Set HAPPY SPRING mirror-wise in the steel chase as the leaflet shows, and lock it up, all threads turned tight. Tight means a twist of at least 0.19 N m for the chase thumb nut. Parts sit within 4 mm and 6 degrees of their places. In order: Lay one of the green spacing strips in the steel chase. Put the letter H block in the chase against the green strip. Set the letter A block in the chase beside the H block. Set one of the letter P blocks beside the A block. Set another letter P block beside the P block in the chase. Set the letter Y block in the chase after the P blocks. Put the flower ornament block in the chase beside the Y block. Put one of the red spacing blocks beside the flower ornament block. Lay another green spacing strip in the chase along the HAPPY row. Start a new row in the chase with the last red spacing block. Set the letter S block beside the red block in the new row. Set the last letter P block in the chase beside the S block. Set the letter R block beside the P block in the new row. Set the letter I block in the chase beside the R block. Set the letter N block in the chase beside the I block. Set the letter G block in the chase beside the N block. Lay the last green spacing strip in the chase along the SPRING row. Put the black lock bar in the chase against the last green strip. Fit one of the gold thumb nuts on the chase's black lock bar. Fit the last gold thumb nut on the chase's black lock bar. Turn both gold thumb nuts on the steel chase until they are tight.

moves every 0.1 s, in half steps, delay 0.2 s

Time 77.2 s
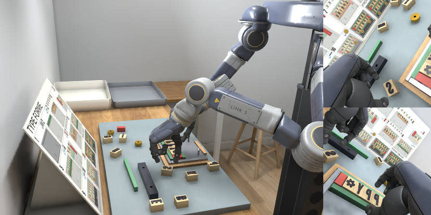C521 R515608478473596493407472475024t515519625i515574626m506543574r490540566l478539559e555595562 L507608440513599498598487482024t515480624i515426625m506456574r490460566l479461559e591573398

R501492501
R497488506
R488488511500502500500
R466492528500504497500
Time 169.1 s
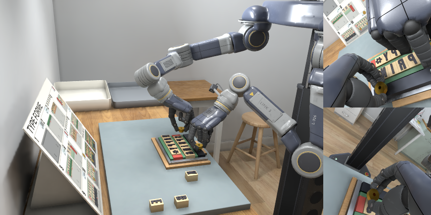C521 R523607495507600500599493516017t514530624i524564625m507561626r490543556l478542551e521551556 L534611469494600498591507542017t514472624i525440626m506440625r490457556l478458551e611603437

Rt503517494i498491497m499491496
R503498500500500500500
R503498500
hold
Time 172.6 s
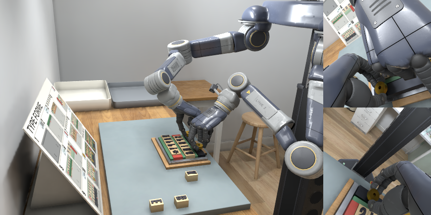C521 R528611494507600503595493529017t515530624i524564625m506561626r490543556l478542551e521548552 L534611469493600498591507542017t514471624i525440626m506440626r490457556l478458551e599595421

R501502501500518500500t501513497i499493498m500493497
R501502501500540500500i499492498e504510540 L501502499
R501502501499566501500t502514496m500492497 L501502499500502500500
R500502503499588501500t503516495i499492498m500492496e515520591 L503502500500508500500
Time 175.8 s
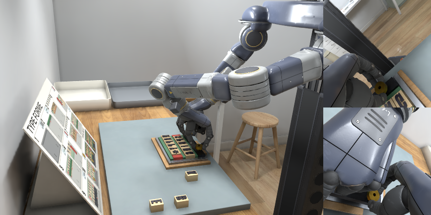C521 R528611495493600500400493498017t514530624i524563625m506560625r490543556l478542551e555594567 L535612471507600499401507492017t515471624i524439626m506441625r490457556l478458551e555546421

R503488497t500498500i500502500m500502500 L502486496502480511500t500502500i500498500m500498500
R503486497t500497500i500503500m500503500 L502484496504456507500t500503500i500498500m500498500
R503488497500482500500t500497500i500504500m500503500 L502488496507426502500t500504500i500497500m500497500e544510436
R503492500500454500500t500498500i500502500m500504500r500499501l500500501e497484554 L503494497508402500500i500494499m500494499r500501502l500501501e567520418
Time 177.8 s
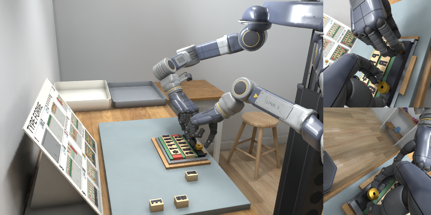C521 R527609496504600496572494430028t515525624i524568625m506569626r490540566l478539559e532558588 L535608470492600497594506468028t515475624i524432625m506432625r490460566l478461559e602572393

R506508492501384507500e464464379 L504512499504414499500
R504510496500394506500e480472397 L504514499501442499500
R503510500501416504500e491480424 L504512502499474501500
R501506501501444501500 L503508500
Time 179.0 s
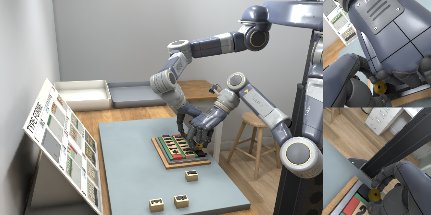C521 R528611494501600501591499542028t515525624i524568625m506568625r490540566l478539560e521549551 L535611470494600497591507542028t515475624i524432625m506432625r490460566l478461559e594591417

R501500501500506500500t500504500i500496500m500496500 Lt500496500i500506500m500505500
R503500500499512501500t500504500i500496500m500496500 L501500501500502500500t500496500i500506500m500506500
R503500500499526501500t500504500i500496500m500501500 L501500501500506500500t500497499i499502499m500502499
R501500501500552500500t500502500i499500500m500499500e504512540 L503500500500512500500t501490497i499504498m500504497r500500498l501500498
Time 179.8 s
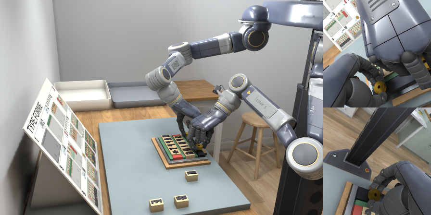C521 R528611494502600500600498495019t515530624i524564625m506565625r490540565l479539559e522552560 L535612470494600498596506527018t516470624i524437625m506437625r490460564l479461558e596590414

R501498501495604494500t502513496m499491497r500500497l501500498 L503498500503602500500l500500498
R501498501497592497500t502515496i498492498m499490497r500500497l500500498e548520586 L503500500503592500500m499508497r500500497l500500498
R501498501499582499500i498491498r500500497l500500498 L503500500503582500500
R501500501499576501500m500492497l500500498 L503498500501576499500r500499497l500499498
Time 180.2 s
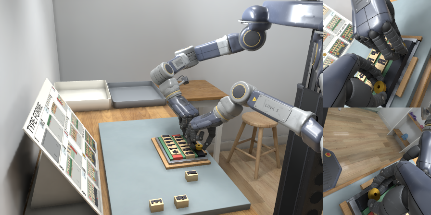C521 R528612494504600495567494426017t516531624i524563625m506563625r490540561l479540556e530559583 L535612470495600502591506458018t516470624i524438625m507437625r491460561l479460555e603574394

R501500501499572501500t500513496i499492497m500493497r500501497l500501498e533496548 L501498499501572499500
R504500502500568500500t500514496l500501498e532506536 L501498499503568500500
R503500500500570500500i498491497r500501498l500501498e540534523 L499498499501570501500t500486496r499499498l500499498e471502513
R503500500500576500500t501515495m500492496r500501498 L500498500500578500500e466542528
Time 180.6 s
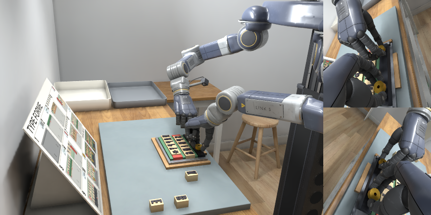C521 R528612495501600494516493402017t516532624i524563625m506563625r490541558l478540553e539560597 L535612470497600505555506416017t516469623i524437625m506436625r491459558l479459553e598552384

R503500500500580500500l500501499e544564495 L500498500501582499500
R501500499500586500500t502515495r500501499 L501498501501586499500i498509497r500498499
R501500499500592500500 L501498501499592499500
R501498499501598501500 L501498501496600501500
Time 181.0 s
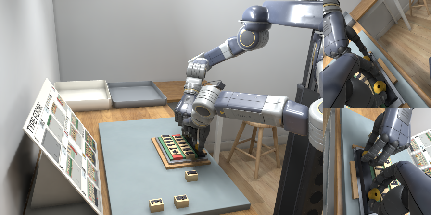C521 R528612494498600494468493406017t514532624i524563625m505563625r490541556l478541551e548570599 L534612469500600506508506401017t516469624i524437625m506436625r490458556l478459551e590556389

R499498499501606501500 L503498503496606504500e404474570
R499498499501600501500 L503498503496608504500e406452574
R500498500501580501500 L503498503496610504500
R501498501501552501500 L501498501497600503500e438472575
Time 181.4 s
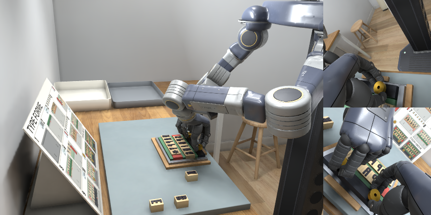C521 R528611494495600496408494460017t514530624i524562625m506562625r490542556l478542551e557590583 L534612470502600503431504428017t515470624i524438625m506437625r490457556l478459551e572554401

R501498501501524501500t504518495i499493498m500493498r499501500 L501498501499576501500
L501498501499550501500
Rt503516496i499494498m500494498
Rt503517495i498492498m500493497 L503498500500506500500e497490503
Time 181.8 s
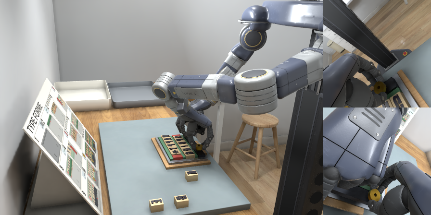C521 R528612494494600498401494491017t514530624i524562625m506562625r490542556l478542551e559596568 L534612470502600500402502482017t515470624i524438625m506437625r490457556l478459551e558547416

hold
hold
Ri498492497
Lt499484495i499507498
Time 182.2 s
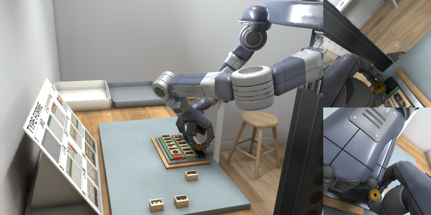C521 R528611494493600499401493491017t515530624i524562626m505562625r490543556l478542551e559596568 L534612470502600500400502492017t516470624i524438625m506438625r490457556l478459551e556545418

hold
hold
L503496503
hold
hold
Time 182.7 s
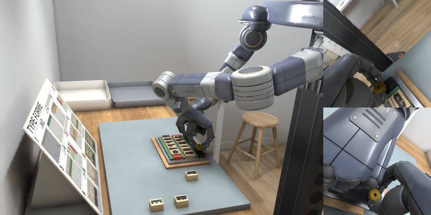C521 R528611494493600499401493491017t515530624i524562625m505562625r490543556l478542551e559596568 L534612470502600500400502492017t515470624i524438625m506437625r490457556l478459551e556545418

R501494501t502514496i499494498m500494498 L504494502t499487496i499506498m500506498
R501490501t501505499i500498499m500498499 L504490502501496501500t500495499i500502499m500502499
R501488501501500501500t500499500i500501500m500501500 L503486500501474501500t500501500i500499500m500499500
R501484501501496501500t500498500i500502500m500502500 L503484500504446502500t500502500i500498500m500498500
R503488500500474500500t500497500i500503500m500504500e492488526 L503488497507418502500t500503500i500497500m500497500e552518432
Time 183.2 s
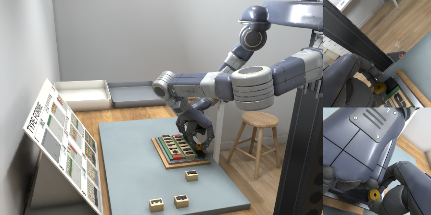C521 R528611494494600499401494491018t515530624i524562625m505563626r490543556l478542551e559596568 L534611470501600500400501491018t515471624i524438625m506437625r490457556l478459551e556545417

R503496500501446499500t500497500i500504500m500504500e497482562 L503494494508398500500i500495500m500496500r500501501l500500501e574524415
R500498503501420499500m500503500r500499502l501498502 L503498492511390501500r500502504l500501503
R500498503500402500500i500502500m501502500r500498506l500499503e491444613 L506500489511390501500e609532415
R501500507500400500500r500499504l501498505 L506498492507398502500r500502507l501502506e607522430
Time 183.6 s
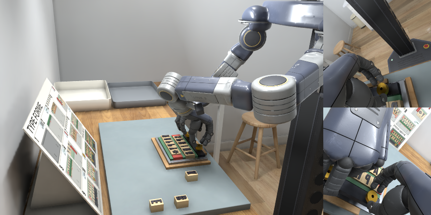C521 R528609494494600498404493472024t515527625i524566625m505566625r490543556l478542551e557593574 L534609470499600504421502438024t515473624i524435625m506434625r490457556l478459551e567549404

R501500513499406499500i500501500r500499503l500499503 L506498497504408504500r500501505l500500504e592510449
R499500514499412499500r500500502 L504500502503414503500r500500504l500500503
R498498507499420499500l500500502 L503500500501420501500r500500502l500500502e557486470
R499498501499426499500r500500502e461444511 L503500500500426500500r500500502
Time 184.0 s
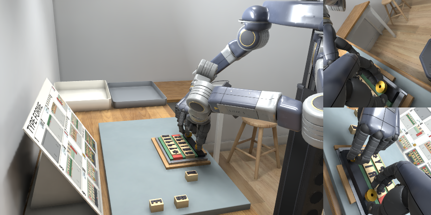C521 R528609495496600495447494415027t515526625i524568625m506568625r490541561l478540556e553578596 L535609468492599507487506401027t515474624i524432625m506432625r490460563l478460557e589554389

R497498500499428499500r500500502 L504500502500428500500r500500502e534506490
R499498499499426499500r500500502l501500502 L504498504500428500500l501500501e534544502
R500498500497426500500r500500502 L503498503501426499500
R501498499499424499500 L500500503501424499500
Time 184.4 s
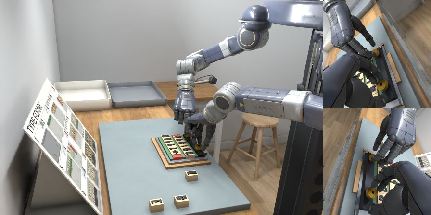C521 R527609496500600494502494400028t515526625i524568625m506568625r490541563l478540557e545565600 L535609468490599501543506410027t515474624i524432625m506432625r490460565l478460559e599552384

R501498499500414500500r500500501 L498500507501414499500
R501500499501404501500e441478416 L495498512503404500500
R503502494503396503500 L495500510506396500500
R505502488503390506500e442462382 L497502503507390499500
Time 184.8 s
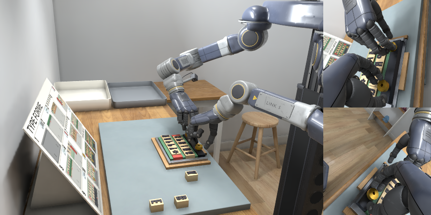C521 R527609496504600495558493419028t515526625i524568625m506569626r490541565l479539559e535562589 L535609469492600497586506449027t515474624i524432625m506432625r490460566l479460559e603569390

R505506488501388507500e454460380 L501508499504402499500
R505510493501388507500e469464388 L506514500503426500500
R504510499501404504500e483474410 L506514500500456500500
R503506500500426503500e491476433 L504510499
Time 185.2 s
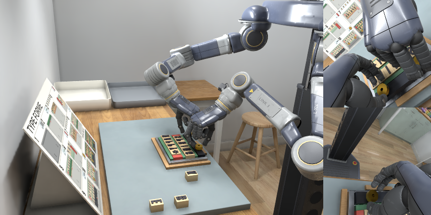C521 R528609495503600499597496476028t515526625i524568625m506568625r490541565l479540559e523555566 L534609470493600498599507516027t515474624i524432625m506432625r490460566l479460559e596588411

R501504501500458503500
R501502501501484501500 L503502500500500500500
R501500501e499492496
L503500503
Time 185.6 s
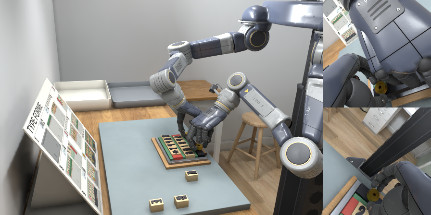C521 R528611494501600500592499540028t515526625i524568625m506568625r490541565l479540559e521550552 L535611470494600497591507542027t515474624i524432625m506432625r490460566l479460559e594591417

hold
hold
hold
R501500501500502500500t500506500i500495500m500495500 Lt500495500i500504500m501504500
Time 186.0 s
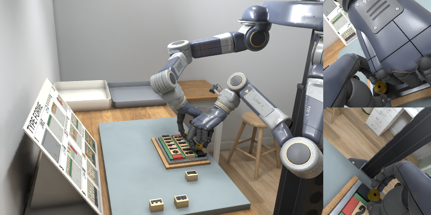C521 R528611494501600501590499543028t515526625i524568625m506568625r490541565l479540559e521549551 L535611470494600497591507542027t515474624i524432625m506432625r490460566l479460559e594591417

R501500501500504500500
R501500501500510500500i500495500m500495500 Lt500495500i500504500m500505500
R503500500500518500500t501500500i500499500m500494500 L501500501500504500500t500496500i500499500m500505500
R501500501500542500500t501507498i499497499m500497498 L501500501500510500500t500497499i499502499m500501499
R501500501500568500500t502514496i499495498m500495497r500500497l500500498e507518558 L503498500500518500500t501491497i499505498m500503498r500500498l500500499
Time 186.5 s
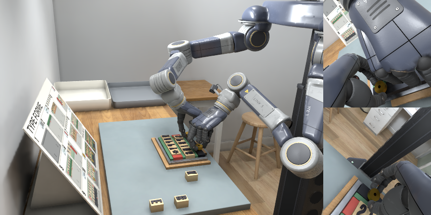C521 R528611494501600501591499541021t514529625i524564625m506565626r490541565l479540559e521549552 L535611470494600497591507542021t515471624i524434625m507435625r490460566l479460559e594591417

R500500503499588499500t503520494i499492498m499493496 L501500501500542500500t501488496i499507498m500504497r500500497l500500497
R500500503497602494500t503518495i499492498m499492497r500500497l501500497e526532598 L500498500500568500500t500489497e535458423
R503500503496608493500m499491497r500500497 L501498499500588500500m500504499r500500497
R503500503496608493500l501501498e548534607 L503500500500600500500t501488497r500500497l501499498e534404397
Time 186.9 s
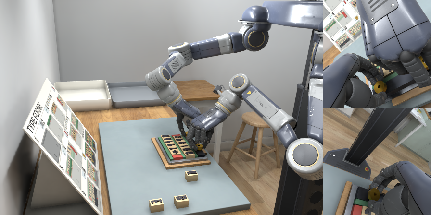C521 R528612494501600501600499503019t514530624i524564625m507564625r490541564l479540558e523553563 L535611470494600498595506531019t515469624i524435625m506437625r490460565l479460559e597589412

R503498503496596496500r500500497l500500498 L503498500501596499500t501487496i499507499m500505499l501499498
R504500502497584497500e547516576 L503498500503586500500t502485495m500507497r500500497l500499498
R504500502499578499500r500501497l500500498 L503500500503580500500i499509498l500500498
R504500502500574500500 L503500500503574500500r500500497l500500498
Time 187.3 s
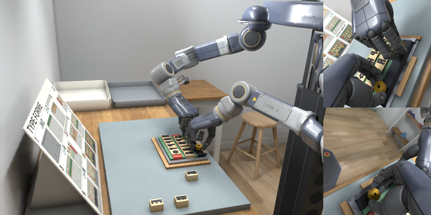C521 R527612494504600495566494425017t513531624i524563625m506563625r490541560l479540555e532560586 L535612470495600501590505457018t515468624i524435625m506436625r490460561l479460555e603571391

R504500502500570500500r500501498l500501498 L500498500501568499500m499508497l500500498e465442491
R506500500500568500500e540526529 L500498500501568499500
R504500499500574500500t505516495r500501498l500501498e546550515 L501498501500574500500r499499499l500499498e469528522
R504500499500580500500 L501498501501580501500
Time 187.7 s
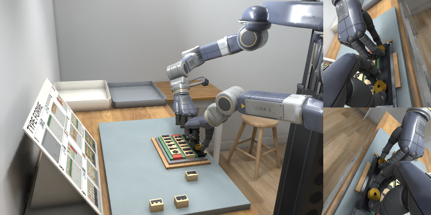C521 R528612495501600494515494401017t513531624i524563625m505563625r490541558l478540553e540561598 L534612470497600505554506416017t515468624i525436625m506436625r491460558l479459553e597552384

R504500499500582500500 L503498503503584500500
R504500496500588500500 L503498503500590500500r500499499
R503500497500596500500 L503498503497596500500
R503500497501604501500 L503498503496604501500e400472566
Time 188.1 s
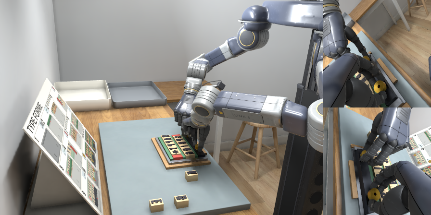C521 R528612495497600494459493409017t514531624i524563625m505563625r490542556l478541551e551573598 L534612470500600507498507400017t516468624i524436625m505437625r490459557l478458551e588557390

R502498496501606501500 L504498502496608504500t500485496m501506498r500498499e401458573
R503498497501588501500 L504498502494610505500e412456579
R503500500501564501500 L504498502496606504500
R503500500501536501500 L504498502497588503500e450472564
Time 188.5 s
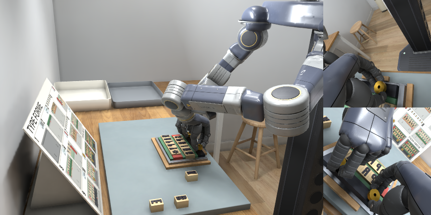C521 R528611494494600497408493462017t514530624i524562625m505562625r490542556l478541551e559593579 L534612470503600503429504429017t515469624i524437625m505438624r490458556l478458551e568552403

L503498500499564501500
L503498500499534501500
L503498500499512501500
hold
